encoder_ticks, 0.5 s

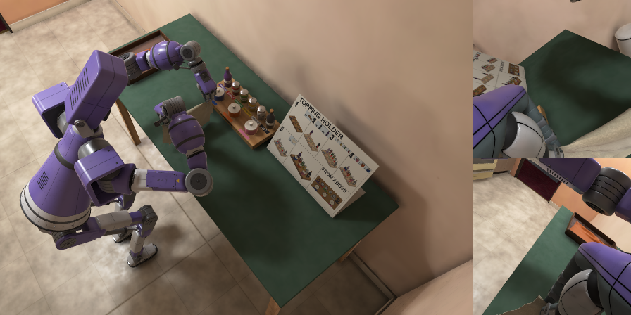R joints 119 46 -64 125 105 -74 -11, 392 -37 156, 1 0 -100, 0 100 0, 0, tips 15 38 125, 16 53 126, 6 45 63, -10 43 55. L joints 123 14 -66 62 102 -81 -42, 600 -44 160, 0 -3 -100, 0 100 -3, 0, tips 15 -40 125, 17 -52 126, 6 -45 63, -10 -43 56. Torso joints 275. Base. Camera 84 -950 1367, 31 42 -85, 79 -61 -1
3401,2575,1325,3472,3242,1209,1927,0,15,38,125,16,53,126,6,45,63,-10,43,55,3450,2205,1302,2752,3213,1128,1566,0,15,-40,125,17,-52,126,6,-45,63,-10,-43,56,275,0,0,2048

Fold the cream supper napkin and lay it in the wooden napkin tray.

3414,2509,1277,3460,3187,1223,1976,0,16,52,121,18,40,121,6,44,63,-10,42,56,3417,2268,1309,2797,3235,1142,1538,0,16,-53,121,19,-39,121,6,-45,63,-10,-42,56,275,0,0,2048
